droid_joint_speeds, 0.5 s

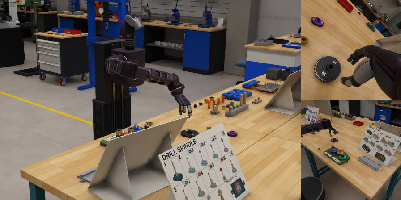R joints 99 34 -111 107 -125 70 -87, 545 -94 978, -1 0 -100, 98 -17 -1, 42, tips 13 12 104, 20 66 105, 5 67 105, -8 34 56, -18 33 50. Torso joints 689. Base. Camera 1694 -1775 1671, -61 74 -29, 77 64 2

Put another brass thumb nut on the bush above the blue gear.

[-0.17, -0.63, 0.09, -0.74, 0.10, -0.14, -0.23, 0.47, 0.000, 0.000, 0.000, 0.000, 0.000, 0.000, 0.000, 0.000, 0.000, 0.000, 0.000, 0.000, 0.000, 0.000, 0.000, 0.000, 0.000, 0.000, 0.000]
